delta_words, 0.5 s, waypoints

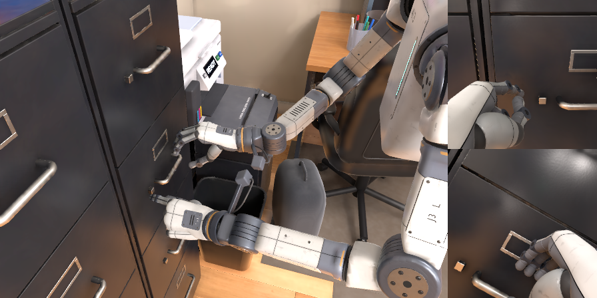R -98 582 659, -71 70 0, -69 -70 18, 36, tips 15 22 124, 21 72 125, 4 72 125, -12 73 122, -27 75 109. L -106 626 530, -26 70 66, 94 33 2, 0, tips 33 -78 95, 29 -110 121, 5 -41 64, -10 -38 59, -22 -37 54. Camera 762, 0 64 76, 100 1 0

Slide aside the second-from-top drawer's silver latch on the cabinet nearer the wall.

R left 9 down 21 near 14 tipaway 7 cw 2 tipright 2 open 1t500500500i500500501r500500500l500500500 L left 1 down 23 away 9 tipnear 4 cw 2t500499499i500500500m500500501r501500500l500500501
